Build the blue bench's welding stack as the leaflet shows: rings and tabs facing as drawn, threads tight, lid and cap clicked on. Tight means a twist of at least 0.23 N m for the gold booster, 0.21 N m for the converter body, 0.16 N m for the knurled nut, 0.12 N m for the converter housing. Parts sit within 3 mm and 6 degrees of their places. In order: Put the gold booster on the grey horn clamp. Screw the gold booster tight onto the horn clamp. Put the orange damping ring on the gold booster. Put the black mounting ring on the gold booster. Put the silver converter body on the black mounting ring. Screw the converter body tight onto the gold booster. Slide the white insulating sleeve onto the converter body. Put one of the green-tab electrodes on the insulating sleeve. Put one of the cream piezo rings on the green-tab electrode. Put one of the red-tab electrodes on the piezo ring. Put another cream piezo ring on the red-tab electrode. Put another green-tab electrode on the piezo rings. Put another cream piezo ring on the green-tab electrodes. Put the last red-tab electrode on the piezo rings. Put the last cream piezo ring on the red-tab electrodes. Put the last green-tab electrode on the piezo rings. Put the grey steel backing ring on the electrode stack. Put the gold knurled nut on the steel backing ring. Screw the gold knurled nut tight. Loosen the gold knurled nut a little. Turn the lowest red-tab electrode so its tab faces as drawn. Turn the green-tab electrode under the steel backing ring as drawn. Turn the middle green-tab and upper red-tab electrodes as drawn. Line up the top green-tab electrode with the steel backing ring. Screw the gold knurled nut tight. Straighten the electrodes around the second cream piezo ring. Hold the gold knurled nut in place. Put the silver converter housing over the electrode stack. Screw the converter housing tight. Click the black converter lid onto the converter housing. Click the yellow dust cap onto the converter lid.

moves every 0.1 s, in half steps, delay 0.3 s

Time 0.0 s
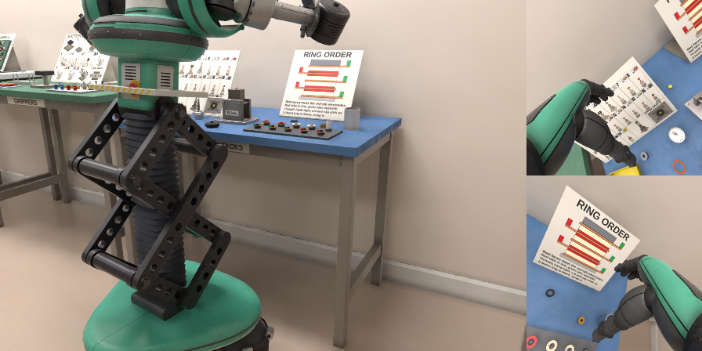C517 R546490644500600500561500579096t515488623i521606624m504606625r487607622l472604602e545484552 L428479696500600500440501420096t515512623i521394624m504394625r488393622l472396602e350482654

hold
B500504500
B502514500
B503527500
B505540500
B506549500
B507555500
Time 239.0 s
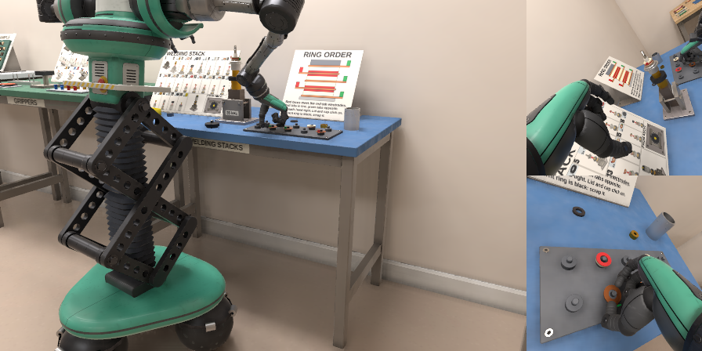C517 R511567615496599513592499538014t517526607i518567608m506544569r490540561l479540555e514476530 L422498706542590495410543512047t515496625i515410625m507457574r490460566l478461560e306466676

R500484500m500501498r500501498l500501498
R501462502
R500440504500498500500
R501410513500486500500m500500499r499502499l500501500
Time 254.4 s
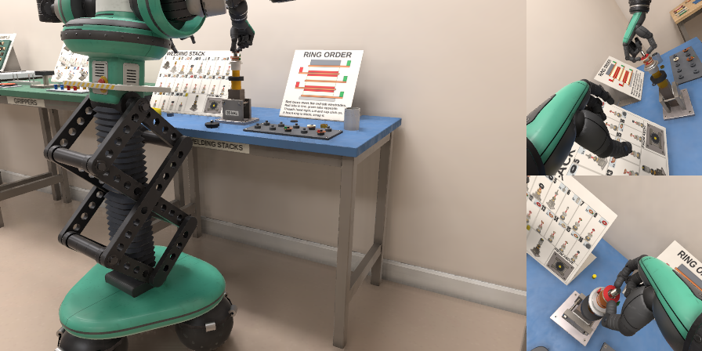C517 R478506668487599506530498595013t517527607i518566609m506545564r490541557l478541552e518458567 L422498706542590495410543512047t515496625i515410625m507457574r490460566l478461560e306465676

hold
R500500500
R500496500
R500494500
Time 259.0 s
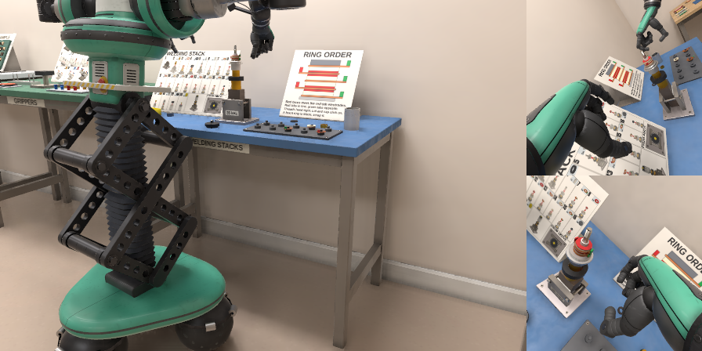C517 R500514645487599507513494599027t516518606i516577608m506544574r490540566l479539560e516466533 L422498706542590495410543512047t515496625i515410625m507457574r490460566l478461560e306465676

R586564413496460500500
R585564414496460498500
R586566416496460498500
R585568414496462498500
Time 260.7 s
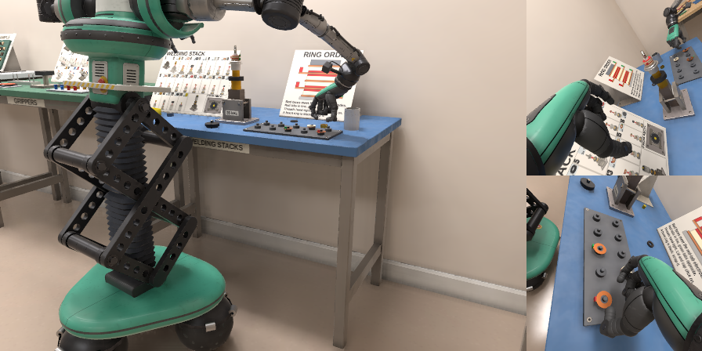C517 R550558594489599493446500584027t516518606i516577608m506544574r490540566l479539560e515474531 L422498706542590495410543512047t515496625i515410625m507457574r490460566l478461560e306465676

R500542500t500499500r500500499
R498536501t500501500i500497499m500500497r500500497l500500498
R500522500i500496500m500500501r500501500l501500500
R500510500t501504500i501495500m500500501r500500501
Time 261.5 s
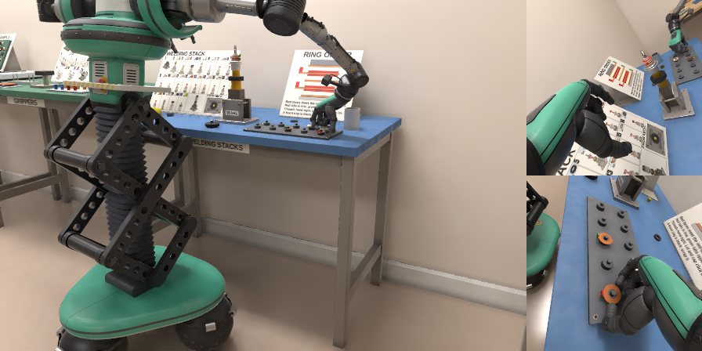C517 R550568594489599493446500584017t516523606i517568608m506543574r490540566l479539559e516478535 L422498706542591495410543512047t515496625i515410625m507457574r490460566l478461560e306465676

Rt500503498i500497498m500500497r500500497l501500497
Rt500505499i500496499
Rm500500497r500500497l501500497
Rm500500497r500500497
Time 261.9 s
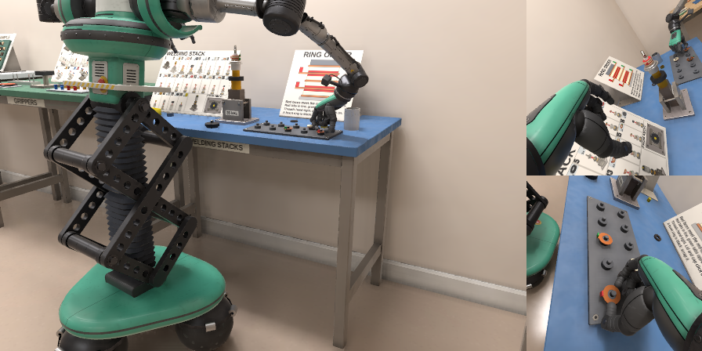C517 R550568594489599493446500584015t517524607i518566608m506544574r490540565l479539559e516478535 L422498706542590495410543512047t515496625i515410625m507457574r490460566l478461560e306465676

Ri501495498m500500497r500500497l500500498
Rm500500497r500500497l500500498
hold
R500502500m500500497r500501498l500501498
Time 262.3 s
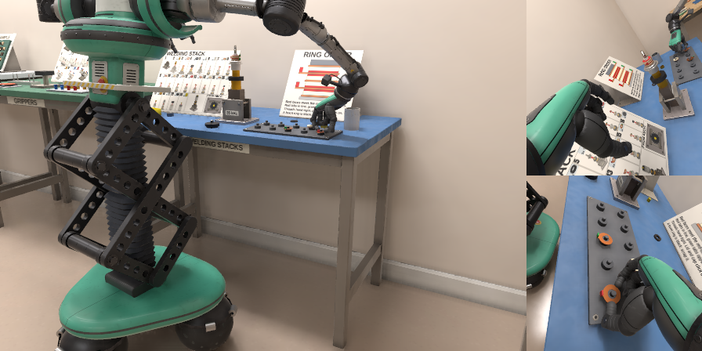C517 R550567594489599493446500584014t517525607i517566608m506544569r490540561l479539556e516478535 L422498706542590495410543512047t515496625i515410625m507457574r490460566l478461560e306465676

hold
hold
R500494500m500501499r500501499l500501499
R500484500
R498462501
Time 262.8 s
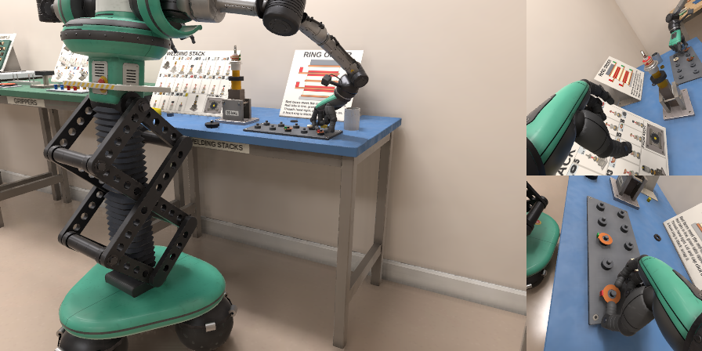C517 R550568594489599493446500584014t517525607i517566608m506544565r490541558l479540553e516478535 L422498706542590495410543512047t515496625i515410625m507457574r490460566l478461560e306465676

R497440502
R486410512500508500500
R476388526498518501500
R459380542498530501500
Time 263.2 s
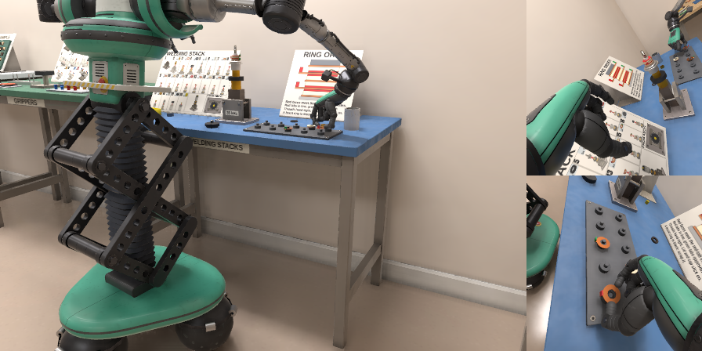C517 R550563594489599493446500584015t517525607i517566608m506545564r490541558l478541552e515476534 L422498706542591495410543512047t515496625i515410625m507457574r490460566l478461560e306465676

R445386553499538503500
R435396563501546502500
R430404570501552502500
R424412576501556502500
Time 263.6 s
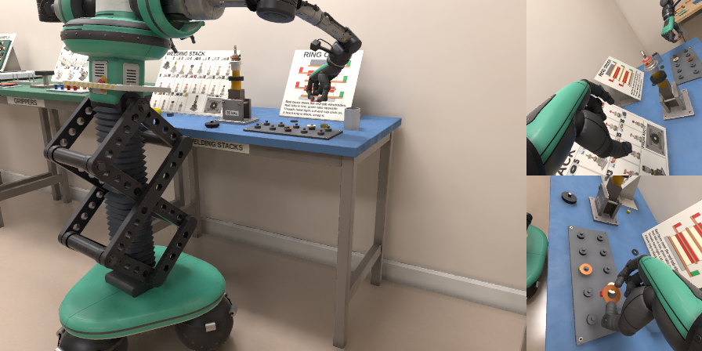C517 R542538602488599494463501593015t517525607i517566608m506545564r490541558l478541552e510471520 L422498706542590495410543512047t515496625i515410625m507457574r490460566l478461560e306465676

R419418579501558502500
R415426581501562502500
R414430584501564502500
R414436587501564502500
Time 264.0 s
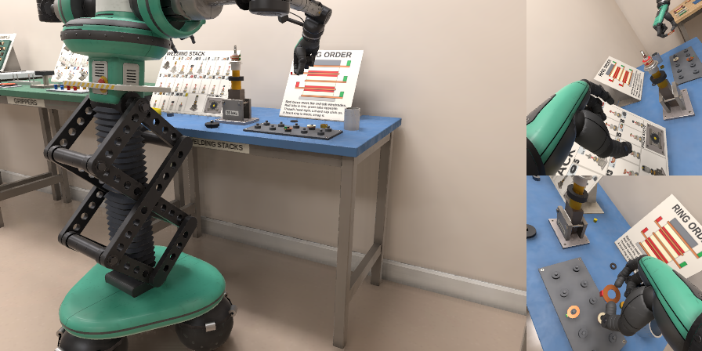C517 R527519617487599500501501600015t517525607i517566608m506545564r490541558l478541552e506469515 L422498706542591495410543512047t515496625i515410625m507457574r490460566l478461560e306465676

R412440588501562502500e547478586
R411444590500560500500e551462616
R410446591500558500500
R408454592500554500500
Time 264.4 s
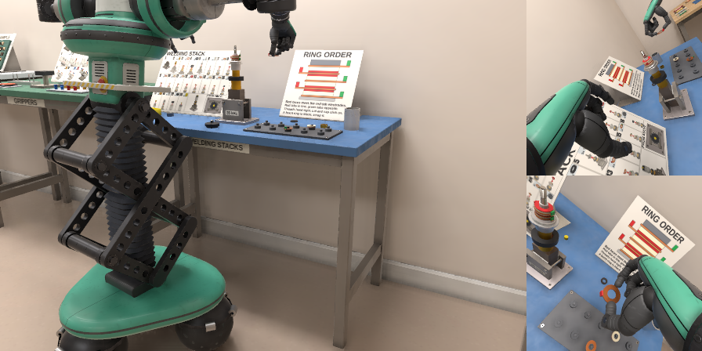C517 R509506635487599506544500590015t517525607i517566608m506545564r490541558l478541552e513467526 L422498706542591495410542512047t515496625i515410625m507457574r490460566l478461560e306465676

R406458593500550500500
R409474590500542500500e486448672
R416490583502532499500e470458651
R441510557502520499500
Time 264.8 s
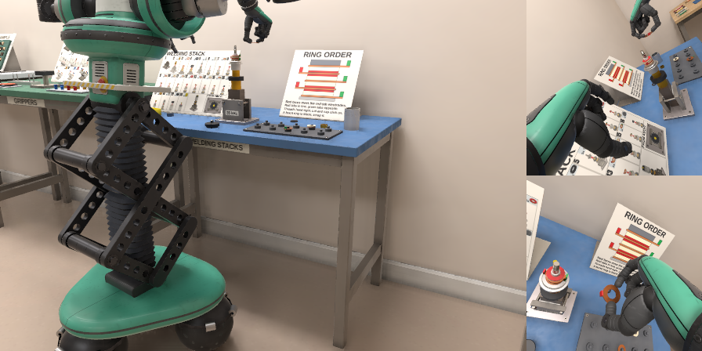C517 R491496654491599510574500567015t517525607i517566608m506545564r490541558l478541552e519457558 L422498706542591495410542512047t515496625i515410625m507457574r490460566l478461560e306465676

R469524530
R490518510
R498508501501500502500
hold
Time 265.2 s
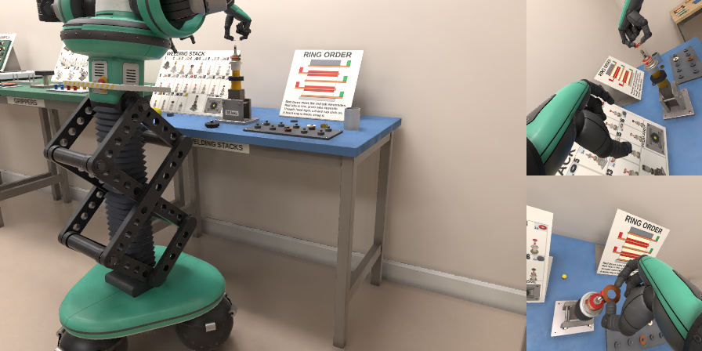C517 R478497667493599512584499554015t517525607i517566608m506545564r490541558l478541552e514452581 L422498706542590495410543512047t515496625i515410625m507457574r490460566l478461560e306465676

R499500498500500500500
Rt499504497i501496499r499501500
R500510500499498503500
R500522500499494505500
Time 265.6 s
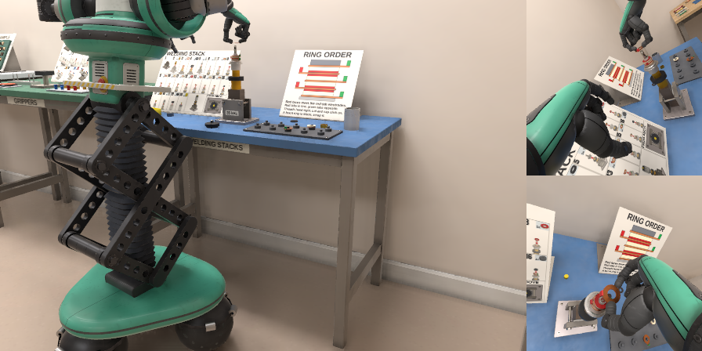C517 R478498667493599512584500554015t517525607i517566608m506545564r490541558l478541552e514453581 L422498706542590495410543512047t515496625i515410625m507457574r490460566l478461560e306465676

R502536499
R502544499
R500538500
R497526499
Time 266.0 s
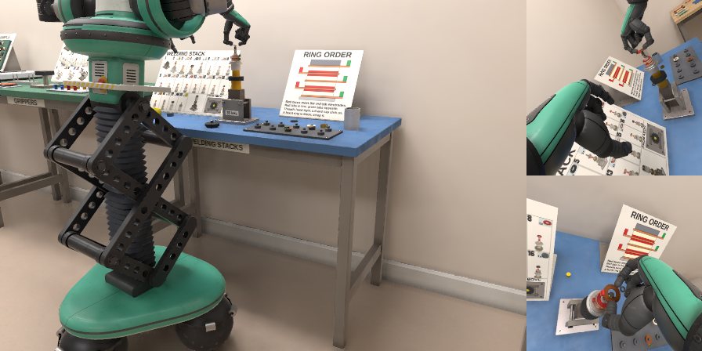C517 R477501667490599511583502556014t517526607i518567609m506545564r490542558l478541552e514454581 L422498706542590495410543512047t515496625i515410625m507457574r490460566l478461560e306465676

R499514498
hold
hold
Rt500501500
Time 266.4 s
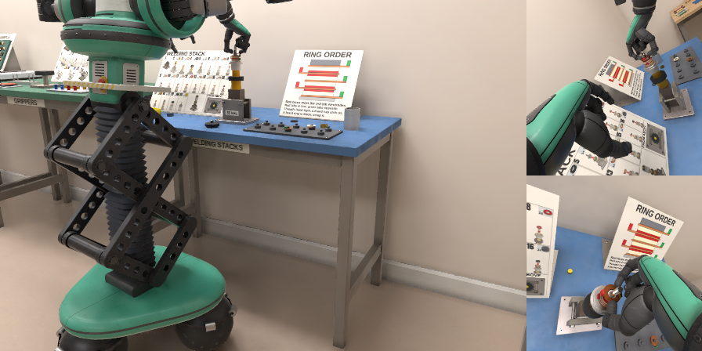C517 R478507667490599512583502556014t517527605i518567609m506545564r490542558l478541552e515458581 L422498706542590495410543512047t515496625i515410625m507457574r490460566l478461560e306465676

hold
R500500500
R501498502
R501496502
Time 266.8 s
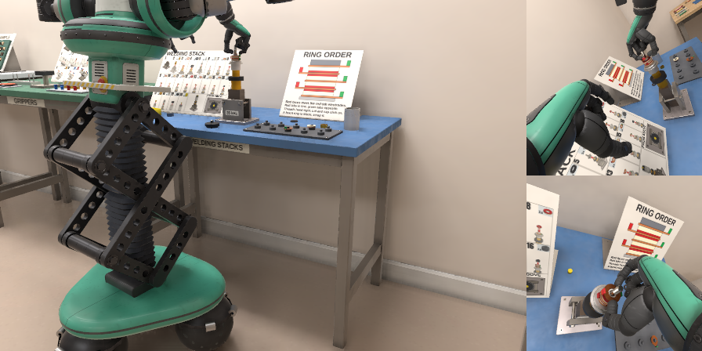C517 R477507667490599512583502556014t517527605i518567609m506545564r490542558l478541552e515458581 L422498706542590495410543512047t515496625i515410625m507457574r490460566l478461560e306465676

R500494500e499488498
R500494500e499488498
Ri501494497e501494497
hold
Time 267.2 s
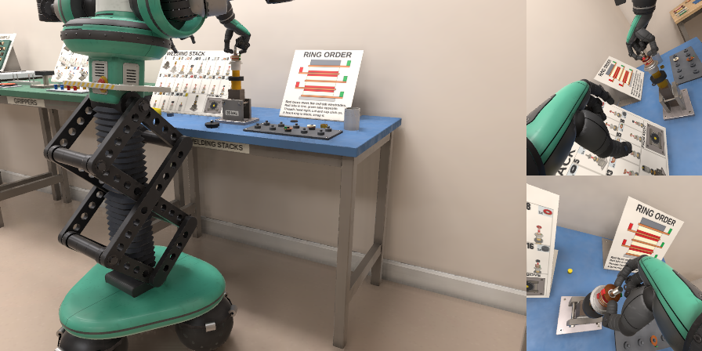C517 R478507667490599511583502556014t517527606i518567609m506545564r490542558l478541552e515457581 L422498706542591495410543512047t515496625i515410625m507457574r490460566l478461560e306465676

hold
R499502498499504491500
R496504498499506482500
R495506499498506485500
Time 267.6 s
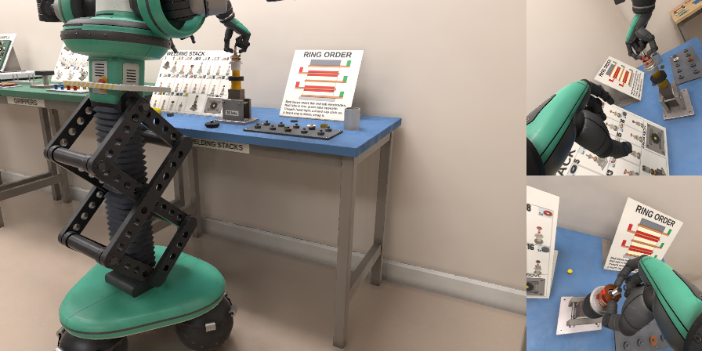C517 R478506667490599512583502556014t517527606i518567609m506545564r490542558l478541552e515456581 L422498706542590495410543512047t515496625i515410625m507457574r490460566l478461560e306465676

R497506499
R500504500
hold
hold
